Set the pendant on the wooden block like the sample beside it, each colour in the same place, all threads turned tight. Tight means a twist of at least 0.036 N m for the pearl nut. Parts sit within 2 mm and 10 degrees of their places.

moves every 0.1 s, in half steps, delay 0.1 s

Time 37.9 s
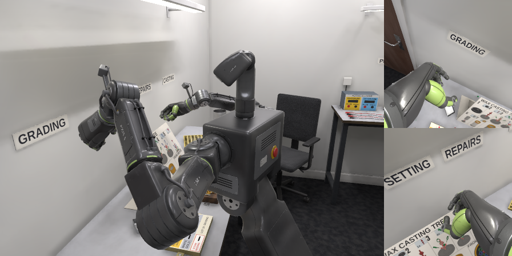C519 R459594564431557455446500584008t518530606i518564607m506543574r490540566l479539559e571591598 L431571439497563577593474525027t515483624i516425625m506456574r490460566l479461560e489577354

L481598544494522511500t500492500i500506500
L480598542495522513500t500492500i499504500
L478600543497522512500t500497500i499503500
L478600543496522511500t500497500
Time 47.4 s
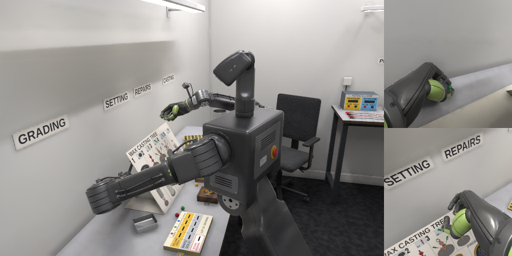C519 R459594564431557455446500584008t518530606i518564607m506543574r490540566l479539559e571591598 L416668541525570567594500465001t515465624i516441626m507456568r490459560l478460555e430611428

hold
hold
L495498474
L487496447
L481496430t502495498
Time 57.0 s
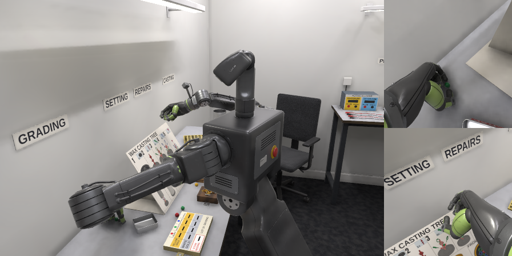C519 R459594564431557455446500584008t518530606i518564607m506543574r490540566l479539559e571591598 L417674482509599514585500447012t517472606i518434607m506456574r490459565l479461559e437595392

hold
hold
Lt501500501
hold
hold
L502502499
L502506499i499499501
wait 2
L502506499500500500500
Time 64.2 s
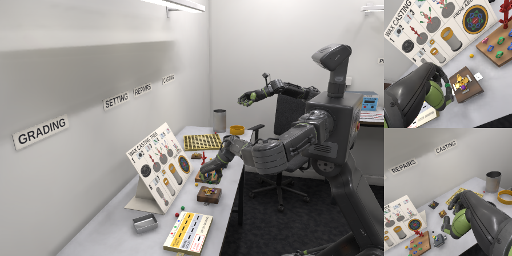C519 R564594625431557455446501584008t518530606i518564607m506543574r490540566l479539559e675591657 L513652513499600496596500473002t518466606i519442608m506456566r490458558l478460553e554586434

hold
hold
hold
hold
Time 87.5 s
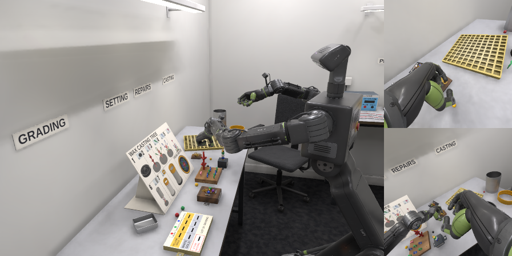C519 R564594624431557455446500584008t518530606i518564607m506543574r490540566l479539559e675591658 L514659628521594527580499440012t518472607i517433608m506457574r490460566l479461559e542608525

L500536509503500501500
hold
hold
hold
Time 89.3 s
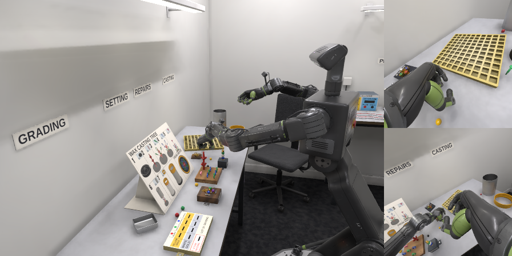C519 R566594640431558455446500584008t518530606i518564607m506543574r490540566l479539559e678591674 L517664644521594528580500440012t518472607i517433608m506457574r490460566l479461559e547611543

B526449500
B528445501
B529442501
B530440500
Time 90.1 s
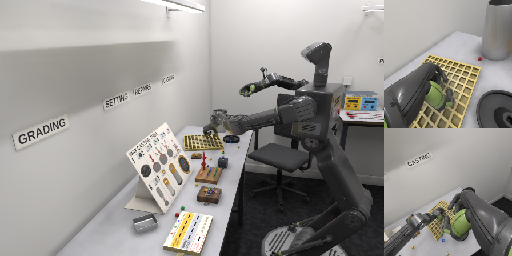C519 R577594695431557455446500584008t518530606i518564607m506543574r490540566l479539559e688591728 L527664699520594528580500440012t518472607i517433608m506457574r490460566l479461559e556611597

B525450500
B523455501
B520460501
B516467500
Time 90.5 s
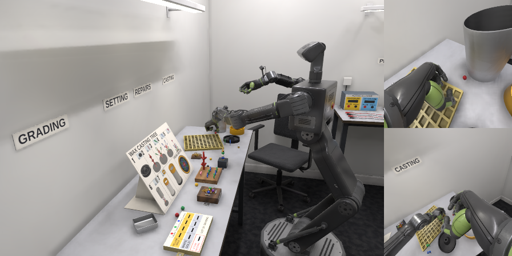C519 R580594717432557455445500584008t518530606i518564607m506543574r490540566l479539559e691591750 L530664721520594528580500440012t518472607i517433608m506457574r490460566l479461559e560611618

B512475500
B508484500
B504493500
hold
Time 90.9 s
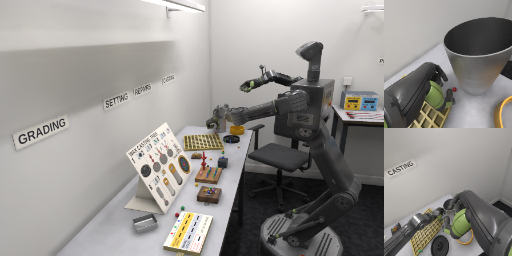C519 R582594726431557455445501584008t518530606i518564607m506543574r490540566l479539559e693591759 L532664730520594527580500440012t518472607i517433608m506457574r490460566l479461559e561611626

hold
hold
hold
hold
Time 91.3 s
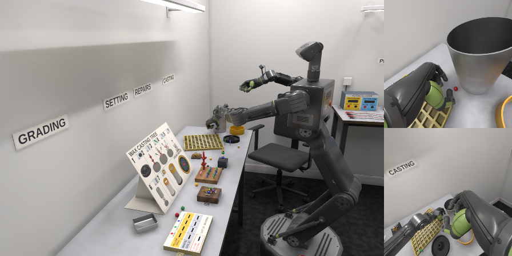C519 R582594724432557455445500584008t518530606i518564607m506543574r490540566l479539559e693591758 L532664729520594528580500440012t518472607i517433608m506457574r490460566l479461559e562611627

hold
hold
hold
L504506500494496505500
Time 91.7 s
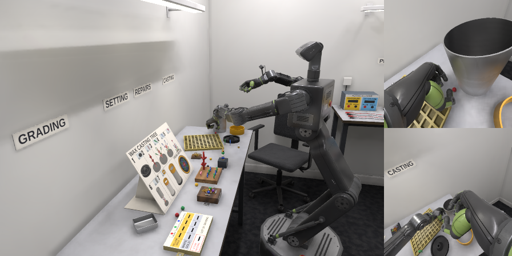C519 R582594725431557455445500584008t518530606i518564607m506543574r490540566l479539559e693591759 L532664730520594528580500440012t518472607i517433608m506457574r490460566l479461559e562611627

L509516505487492510500
R502498499 L513524509483490512500
L512528508482490513500
L509526505486494508500
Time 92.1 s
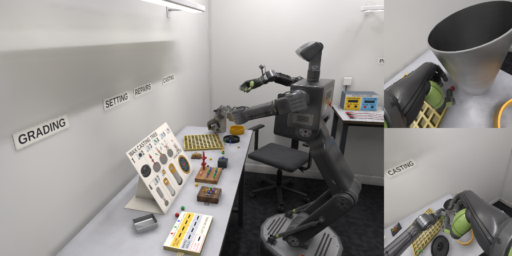C519 R582594725431557455445500584008t518530606i518564607m506543574r490540566l479539559e693591759 L534669731513597519583500445012t518472607i517433608m506457574r490460566l479461559e565611632

L504522498494496505500
L500520496
L501516497
L501508497
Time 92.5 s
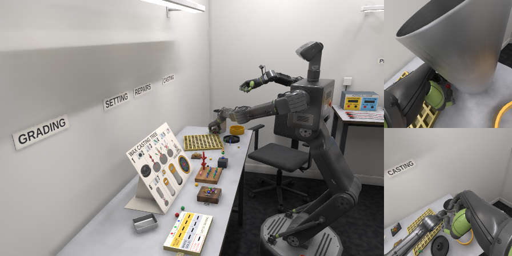C519 R582594725432557455445500584008t518530606i518564607m506543574r490540566l479539559e693591759 L534674731509599515585500447012t518472607i517433608m506457574r490460566l479461559e568612637

hold
hold
Lt500501500
Li500500499
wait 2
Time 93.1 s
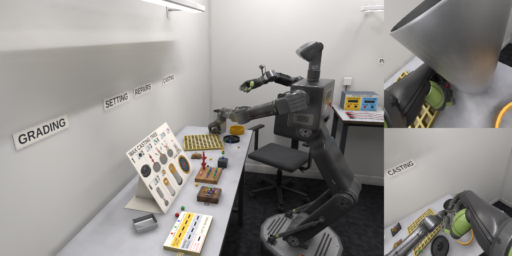C519 R582594725431557455445500584008t518530606i518564607m506543574r490540566l479539559e693591759 L534674731509598515585500447012t517472606i517434607m506457574r490460566l479461559e569612637

hold
L500498496i500500501
L499496494t500496501i501504501
hold
L500496496t500496500i500505500
Lt500497500i500505500
Li500505500
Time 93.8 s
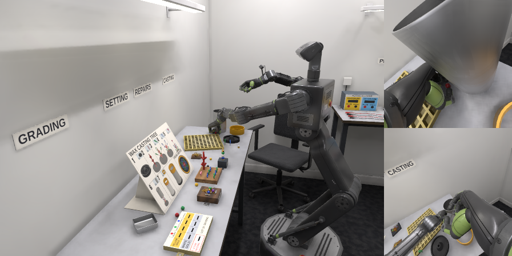C519 R582594725431557455445500584008t518530606i518564607m506543574r490540566l479539559e693591759 L534674731509599515585500447006t518469607i518438608m506457574r490460566l479461559e569612637

Lt500498500i501505500
Lt500500499i500501500
Li500502498r500500499
Lt501497498i501504497m500500497r500500497l500500498
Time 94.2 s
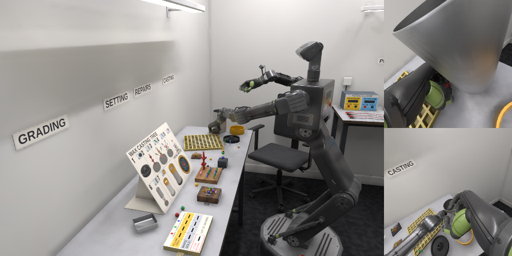C519 R582594725431557455445500584008t518530606i518564607m506543574r490540566l479539559e693591759 L534674731509598515585500447004t517468606i518441609m506457574r490460566l479461559e569612637

Ll501500497
Lt501496498i501504498m500500497r500500497
L501492497t500496499i501505499m500500497r500500497l501499497
L500482496m500500497r500500497
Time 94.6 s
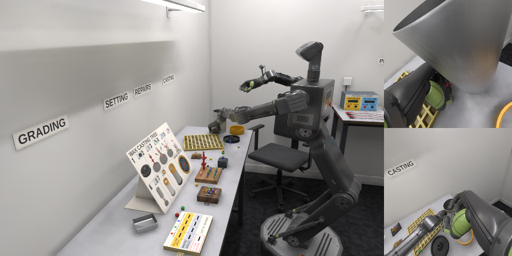C519 R582594725431557455445500584008t518530606i518564607m506543574r490540566l479539559e693591759 L534674731509598515585500447002t518467606i519442607m507457571r490460563l479461557e569612637

L500460491500494500500i500505498m500500497r500500497l500500498
L501438484501486497500i500505497m500500497r500500497l500500498
L503414472510480493500e463470462
L501396458521478488500m500500497r500499498l500499498e450472435
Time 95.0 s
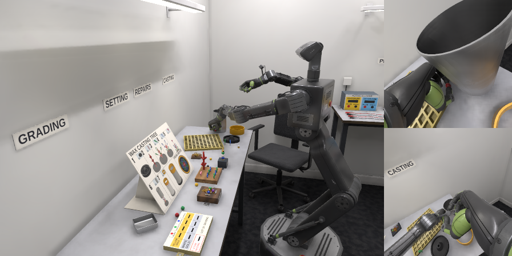C519 R582594725431557455445500584008t518530606i518564607m506543574r490540566l479539559e693591759 L534667730509598515587500451002t518467606i518442608m507457567r491460559l479461554e566610635

L501394440532472483500e449484409
L503404424541466479500
L501420407552466478500m500499498r499499499l500499499
L503438395558470482500
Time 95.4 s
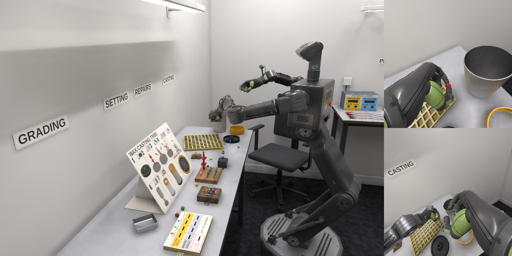C519 R582594725432557455445500584008t518530606i518564607m506543574r490540566l479539559e693590759 L534642717514589544596498473002t518467606i518442608m507457564r491459558l479460552e554608608

L503456386556474488500
L503468386549478491500m500499499r500499499l500499499
L503480386537480494500e521516369
L503490386525478497500e525500381
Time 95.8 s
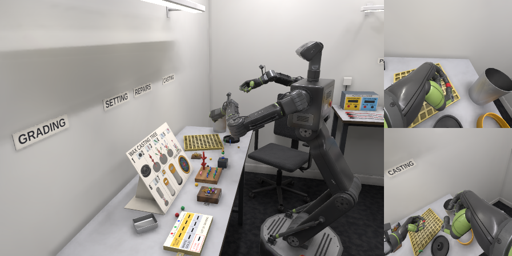C519 R582594725432557455445500584008t518530606i518564607m506543574r490540566l479539559e693591759 L534633694508565576600498491003t518467606i518442608m507455563r490458556l478458551e556614577

L503496386513476499500
L503498386504476498500
L502498385502476499500
L500498385499476498500
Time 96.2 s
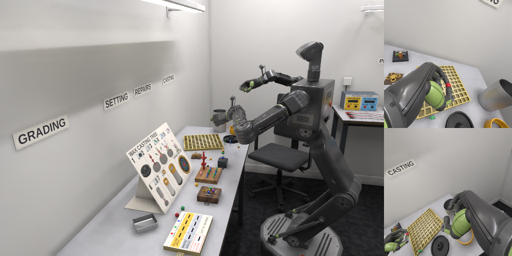C519 R582594725432557455445500584008t518530606i518564607m506543574r490540566l479539559e693591759 L534631670495558581600497509003t518467606i518442608m507455562r490458556l478458551e562610555

L500500385495476498500
L498502384489474496500
L496504385480474494500
L493508389468476488500
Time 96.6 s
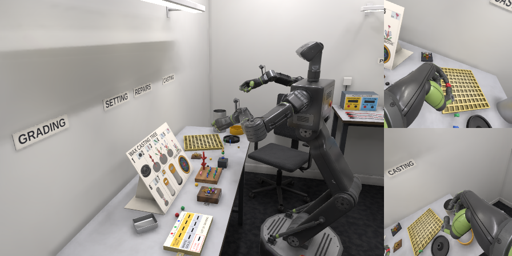C519 R582594725432557455445500584008t518530606i518564607m506543574r490540566l479539559e693591759 L533632645481563576596496527003t518467606i518442608m507455562r490458556l478458551e570597539

L491512390457478482500
L490514388450478477500
L490514386445478472500
L486516388445478470500
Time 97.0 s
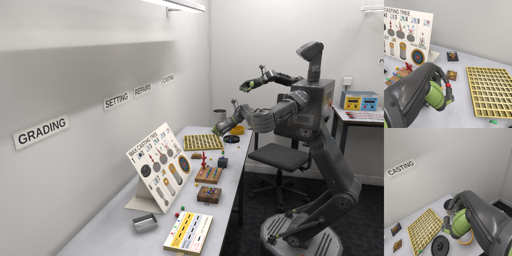C519 R582594725432557455445500584008t518530606i518564607m506543574r490540566l479539559e693591759 L531635624479582553590495542003t518467606i518442608m507455562r490458556l478458551e574588533

L486516388449478471500
L486514388455478470500
L485510390464478475500
L485506390474478481500
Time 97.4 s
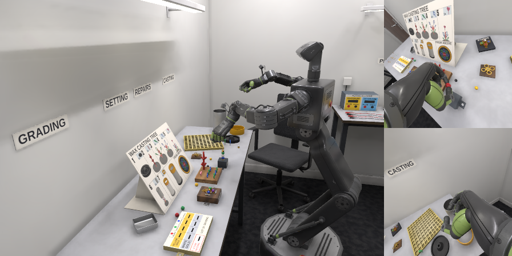C519 R581594725432557455445500584008t518530606i518564607m506543574r490540566l479539559e693591759 L528639595495599514580495560003t518467606i518442608m507455562r490458556l478458551e577583531

L486504388483478488500
L488500387493478494500e548450469
L488498387497478499500e551448472
L487496389498480501500
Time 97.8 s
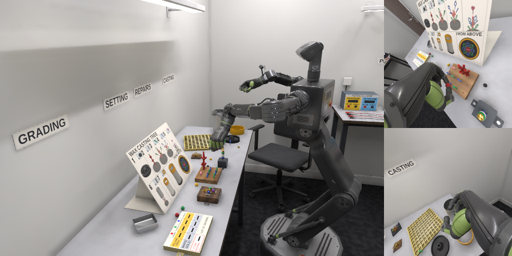C519 R581594725432557455445500584008t518530606i518564607m506543574r490540566l479539559e693591759 L525641570502600504568495573003t518467606i518442608m507455562r490458556l478458551e586572525

L487498389496480500500
L485500390496482500500
L487504389497482499500
L487510389497480499500
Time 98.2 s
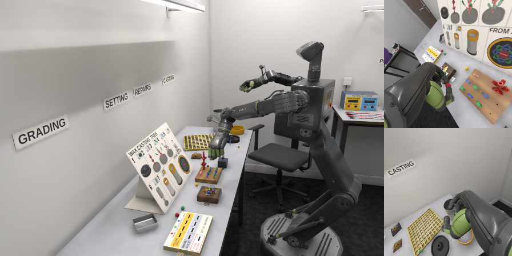C519 R581594725432558455445500584008t518530606i518564607m506543574r490540566l479539559e693591759 L521641546502600503557497582003t518467606i518442608m507455562r490458556l478458551e593564523

L487522396496476500500
L489534399496472500500
L491554423496472500500
L495568445496472500500
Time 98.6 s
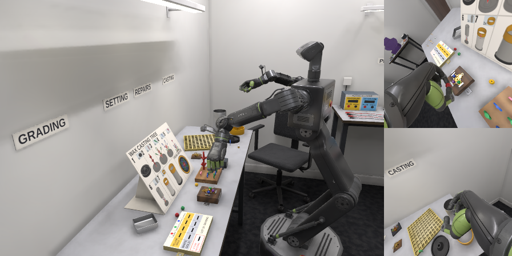C519 R581594724432558455445500584008t518530606i518564607m506543574r490540566l479539559e693591759 L518647524502600501541498591003t518467606i518442608m507455562r490458556l478458551e591566523

L497566469496478500500
L499548483496484500500
L503524492
L504504498
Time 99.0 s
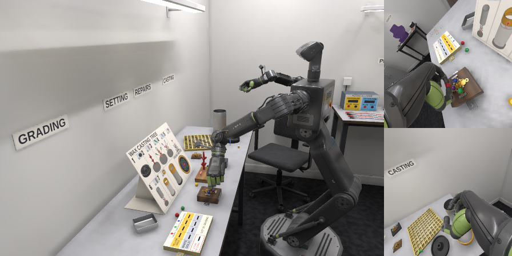C519 R581594725432558455445500584008t518530606i518564607m506543574r490540566l479539559e693591759 L517660517503600499527500596003t518467606i518442608m507455562r490458556l478458551e586572525

hold
hold
hold
hold
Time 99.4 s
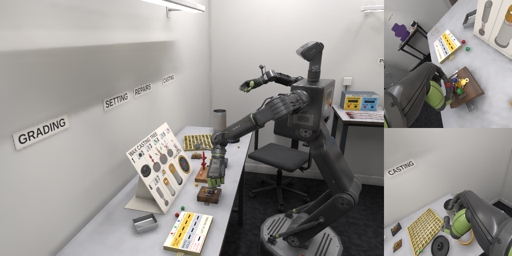C519 R582594725432557455445500584008t518530606i518564607m506543574r490540566l479539559e693591759 L517661517503600499527500596003t518467606i518442608m507455562r490458556l478458551e586572525

L502498504
L503496505
hold
hold
hold
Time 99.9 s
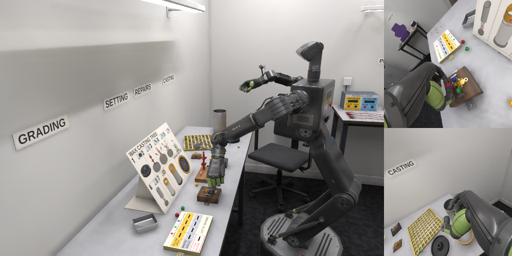C519 R581594725432558455445500584008t518530606i518564607m506543574r490540566l479539559e693591759 L517660517503600499527500596003t518467606i518442608m507455562r490458556l478458551e586573525

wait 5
L504498500
hold
hold
hold
L491496504
L477496508
